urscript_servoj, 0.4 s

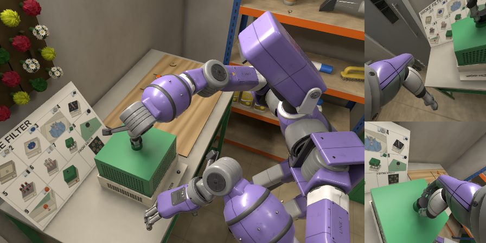R joints 143 -14 -113 35 95 -116 123, 597 -10 213, 0 -1 -100, 7 -100 1, 32, tips 14 23 124, 24 70 125, 6 70 125, -10 43 56. L joints 123 68 -68 120 73 -87 50, 503 253 203, 0 0 -100, -100 0 0, 96, tips 15 12 123, 21 -106 124, 4 -106 125, -13 -107 122. Torso joints 364. Base. Camera 536 566 882, -11 -69 -72, -99 11 4
servoj([2.5023, -0.2401, -1.9797, 0.6140, 1.6611, -2.0208, 2.1528]) # right
rq_move(171) # right
set_thumb([0.014, 0.023, 0.124]) # right
set_index([0.024, 0.070, 0.125]) # right
set_middle([0.006, 0.070, 0.125]) # right
set_ring([-0.010, 0.043, 0.056]) # right
servoj([2.1401, 1.1792, -1.1784, 2.0924, 1.2826, -1.5210, 0.8753]) # left
rq_move(0) # left
set_thumb([0.015, 0.012, 0.123]) # left
set_index([0.021, -0.106, 0.124]) # left
set_middle([0.004, -0.106, 0.125]) # left
set_ring([-0.013, -0.107, 0.122]) # left
set_torso([0.364])
set_base([0.000, 0.000, 0.0000])

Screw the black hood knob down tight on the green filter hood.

servoj([2.5126, -0.2144, -1.9746, 0.6681, 1.6524, -2.0014, 2.1313]) # right
rq_move(206) # right
set_thumb([0.014, 0.022, 0.124]) # right
set_index([0.024, 0.071, 0.125]) # right
set_middle([0.006, 0.071, 0.125]) # right
servoj([2.1400, 1.1768, -1.1791, 2.0912, 1.2816, -1.5218, 0.8761]) # left
set_base([0.000, 0.000, 0.0001])
